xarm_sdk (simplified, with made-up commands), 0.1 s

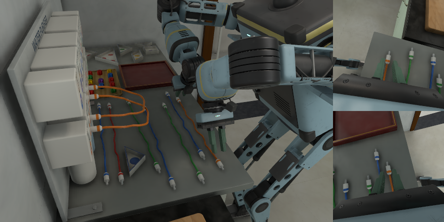R 356 -214 853, 2 -54 -84, -100 -2 -1, 21. L 349 158 855, 0 55 -84, 100 2 1, 21. Base. Camera 684 697 1409, -23 -80 -56, -96 27 1
right.set_servo_cartesian([355.7, -213.5, 852.8, -179.0, -32.9, -89.3])
right.set_gripper_position(163)
left.set_servo_cartesian([349.4, 157.7, 855.0, 179.2, -33.3, 91.8])
left.set_gripper_position(163)
base.move(0.0, 0.0, 0.0)

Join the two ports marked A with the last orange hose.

right.set_servo_cartesian([356.7, -224.9, 835.8, -179.0, -32.8, -89.3])
left.set_servo_cartesian([349.0, 166.9, 844.0, 179.2, -33.2, 91.8])
base.move(-0.2, 0.0, 0.0)
